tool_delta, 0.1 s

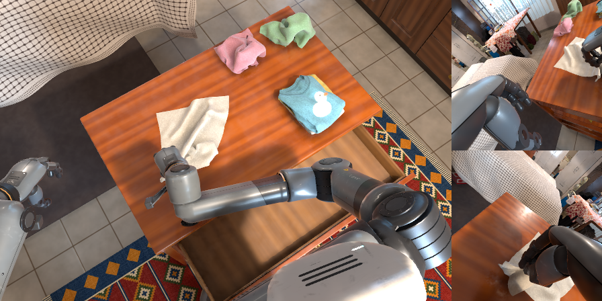R -166 985 316, 0 100 1, -46 -1 89, 0, tips 14 52 119, 24 53 123, 6 56 125, -13 51 121. L -415 826 229, -1 100 1, -10 1 -99, 49, tips 17 -14 123, 26 -79 125, 6 -79 125, -15 -79 121. Base. Camera 1834, -1 93 36, 100 1 0

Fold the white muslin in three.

R492487502500500496500t507518490i499486493m500490495r500500500 L506492503500500495501t500501500i500500500m500500500r500500500
